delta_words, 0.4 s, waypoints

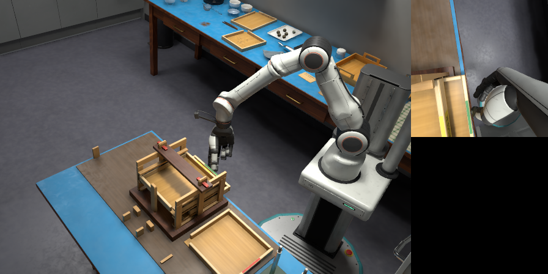R 122 1196 1207, -5 71 -70, 5 70 71, 24, tips 22 44 177, 34 89 178, 9 90 178, -14 57 93, -31 55 85. Base. Camera 1255, 5 65 76, 100 -7 0

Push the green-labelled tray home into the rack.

R left 9 up 1 near 6t500500499i500500500r500500500l501500500 B500500500
